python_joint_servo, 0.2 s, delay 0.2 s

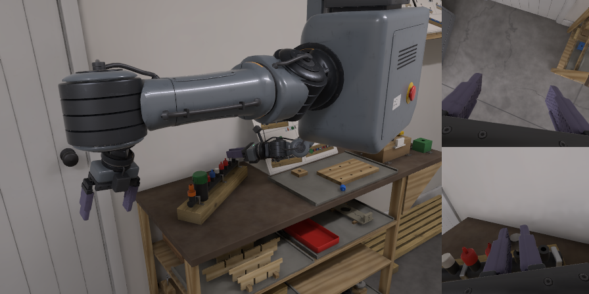R joints 47 52 -105 89 46 -19 -111, 597 -265 129, 95 23 -21, 24 -97 0, 16. L joints 124 82 -129 127 -75 -19 -58, 406 433 269, 31 16 -94, -15 -97 -21, 94. Torso joints 754. Base. Camera -290 824 692, 61 -71 -36, -77 -64 -5
right.servo_j([0.827, 0.903, -1.827, 1.550, 0.799, -0.331, -1.943])
right.gripper.move(0.016)
left.servo_j([2.157, 1.427, -2.259, 2.216, -1.316, -0.331, -1.009])
left.gripper.move(0.094)
torso.move(0.754)
base.move(0.000, 0.000, 0.000)

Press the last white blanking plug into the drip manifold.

right.servo_j([0.792, 0.853, -1.834, 1.469, 0.839, -0.313, -1.928])
right.gripper.move(0.008)
left.servo_j([2.158, 1.428, -2.259, 2.216, -1.317, -0.331, -1.010])
